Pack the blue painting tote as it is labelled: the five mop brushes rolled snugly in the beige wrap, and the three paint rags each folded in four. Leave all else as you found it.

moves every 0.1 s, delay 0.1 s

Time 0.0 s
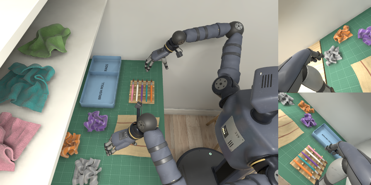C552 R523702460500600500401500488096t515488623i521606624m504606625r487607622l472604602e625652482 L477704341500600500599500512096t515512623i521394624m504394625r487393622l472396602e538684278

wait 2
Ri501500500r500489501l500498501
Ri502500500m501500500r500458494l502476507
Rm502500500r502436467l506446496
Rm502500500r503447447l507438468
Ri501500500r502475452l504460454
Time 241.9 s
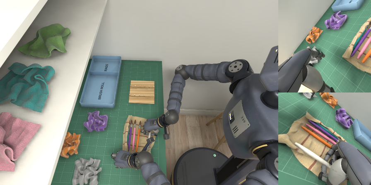C552 R512764385500600500401500515003t518533607i518558608m507543574r490541566l479539559e562709458 L480740335500600500589500454096t515512623i524394624m507394625r490460566l479461560e540671255

Rt501503498i501495498m500500497r500500497l500500498
Rl501500497
Rm500500497r500500497
Rt500504498m500500497r500500497l501501498
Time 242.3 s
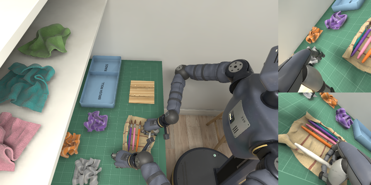C552 R512764385500600500401500515001t518534606i519557608m507544572r490541564l478539558e562709458 L480740335500600500589500454096t515512623i524394624m507394625r490460566l479461560e540671255

Rm500500497r500500497l500500498
Ri501496498m500500497l500500498
Rm500500497r500500497l500500498
R500498500
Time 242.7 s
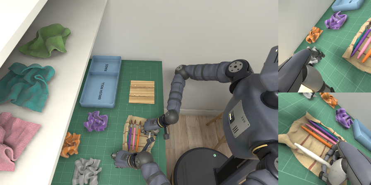C552 R512764385500600500401500515001t518534606i519557608m507544568r490540561l479540555e562709458 L480740335500600500589500454096t515512623i524394624m507394625r490460566l479461560e540671255

R500495500m500500497r500501498l500501498e496495501
R500492500
R500491500
R500491500m500501499r499501499
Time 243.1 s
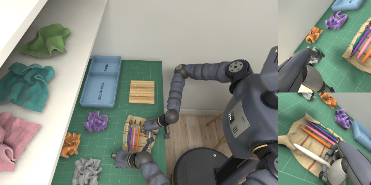C552 R512763385500600500401500515001t518534606i519557608m507544565r490541558l478541553e561707459 L480740335500600500589500454096t515512623i524394624m507394625r490460566l479461560e540671255

R500491500
R500494500
hold
hold
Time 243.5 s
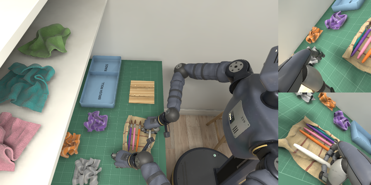C552 R512759385500600500401500515001t518534606i519557608m507545564r490542558l478541553e561706459 L480740335500600500589500454096t515512623i524394624m507394625r490460566l479461560e540671255

R493499500502500503500
R486498500503500506500
R483498499503499507500
R482499499503499507500
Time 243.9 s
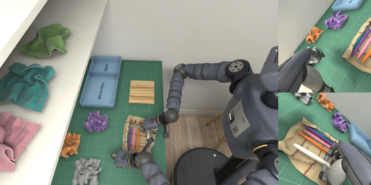C552 R509759385495600502401495515001t518534606i519557608m507545564r490542558l478541553e560706458 L480740335500600500589500454096t515512623i524394624m507394625r490460566l479461560e540671255

R482499500503500507500
R482499500503500507500
R483500500502500505500e494497495
R484501500
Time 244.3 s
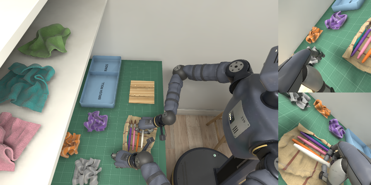C552 R500758385485599507402485514001t518534606i519557608m507545564r490542558l478541553e558707455 L480740335500600500589500454096t515512623i524394624m507394625r490460566l479461560e540671255

R484502501
R484502501
R483502501
R484502500
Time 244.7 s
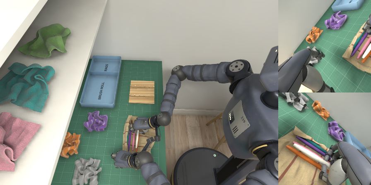C552 R493759385484598508402483514001t518534606i519557608m507545564r490542558l478541553e556706453 L480740335500600500589500454096t515512623i524394624m507394625r490460566l479461560e540671255

R486502500
R487501500
R490501501
R492501500
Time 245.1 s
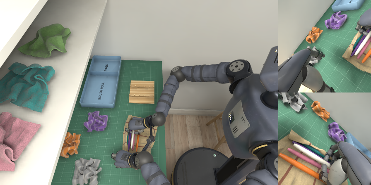C552 R487760385484598507402483514001t518534606i519557608m507545564r490542558l478541553e554705451 L480740335500600500589500454096t515512623i524394624m507394625r490460566l479461560e540671255

R493500500
R493500500
R493500500
R494500501e496496498
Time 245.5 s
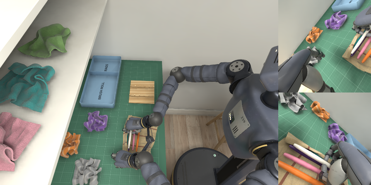C552 R483760385484598507402483514001t518534606i519557608m507545564r490542558l478541553e553705450 L480740335500600500589500454096t515512623i524394624m507394625r490460566l479461560e540671255

R496500501
hold
hold
hold
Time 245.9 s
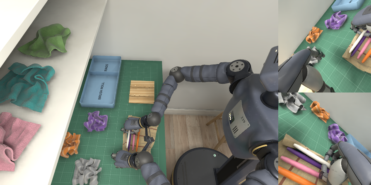C552 R481760386484598507402483514001t518534606i519557608m507545564r490542558l478541553e552704449 L480740335500600500589500454096t515512623i524394624m507394625r490460566l479461560e540671255

R500501500
R500502500
R501502500
hold
R500500500
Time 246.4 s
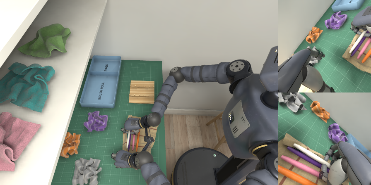C552 R482761386484598507402483514001t518534606i519557608m507545564r490542558l478541553e552704449 L480740335500600500589500454096t515512623i524394624m507394625r490460566l479461560e540671255

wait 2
Rt500502499i500498498m500500502r500500502l500500501
Rt500499500i499503499m500500506r500499504l501498503
Rt500496502i499506500r501497505l501498506
Ri499506500m499500506r501497504
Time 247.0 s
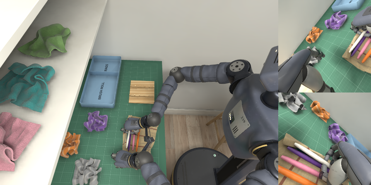C552 R481761386484598507402483514002t518534606i518559607m507544568r490541560l478540555e552704449 L480740335500600500589500454096t515512623i524394624m507394625r490460566l479461560e540671255

Rt500497500m499500502r500499503
Ri500501500m500500502r500500502l500500502
Rm500500502
Rt500499500r500501501
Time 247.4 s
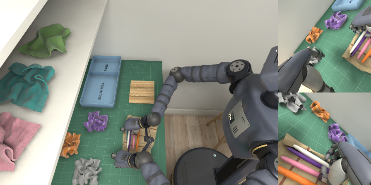C552 R481761386484598507402483514008t517531606i518564608m506544572r490539564l479539559e552704449 L480740335500600500589500454096t515512623i524394624m507394625r490460566l479461560e540671255

Rr500501501
Rm500499501
Rt500499501r500501501
R500499500
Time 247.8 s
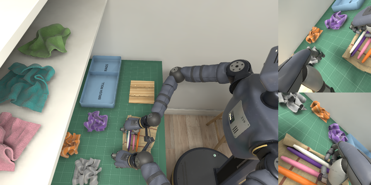C552 R481761386484598507402483514008t517530606i518563608m506544573r490540565l479539560e552704449 L480740335500600500589500454096t515512623i524394624m507394625r490460566l479461560e540671255

R500496500m500500501
R500493500
R500492500t500501500
R501492500
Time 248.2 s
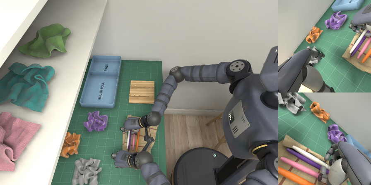C552 R481759386484598507402483514008t517530607i518563608m506543574r490541566l479539560e552704450 L480740335500600500589500454096t515512623i524394624m507394625r490460566l479461560e540671255

R502491500
R505492499500499499500
R511495498498499496500
R517497498497499493500
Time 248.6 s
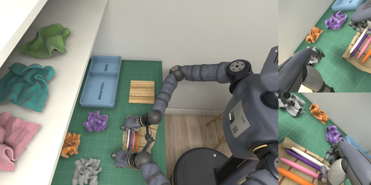C552 R483756385485599507402484513008t518531607i518563608m506543574r490541566l479539560e552703451 L480740335500600500589500454096t515512623i524394624m507394625r490460566l479461560e540671255

R519498498497499493500
R519498497497499493500
R519499497497499493500e502496506
R517499497497499493500
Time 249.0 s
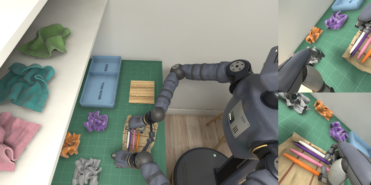C552 R492755384495600502401495512008t518531607i518563608m506543574r490541566l479539560e554703453 L480740335500600500589500454096t515512623i524394624m507394625r490460566l479461560e540671255

R509499499
R503500500
hold
hold
R500502500500499493500
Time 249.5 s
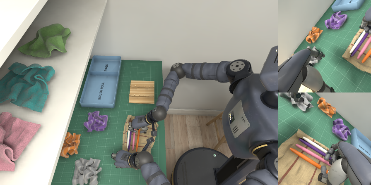C552 R495755383500600500401500512008t518531607i518563608m506543574r490541566l479539560e554702455 L480740335500600500589500454096t515512623i524394624m507394625r490460566l479461560e540671255

R501504501499499485500
R500504501498499483500
R500504501498499483500
R501505501499498483500
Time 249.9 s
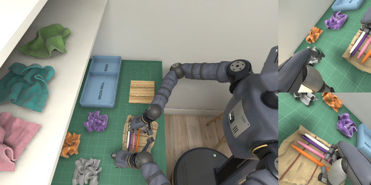C552 R496756384517599498402517510008t518531607i518563608m506543574r490541566l479539560e552700453 L480740335500600500589500454096t515512623i524394624m507394625r490460566l479461560e540671255

R501504501499498483500
R501504500498499487500
R501505500499500493500
R501506500500500497500
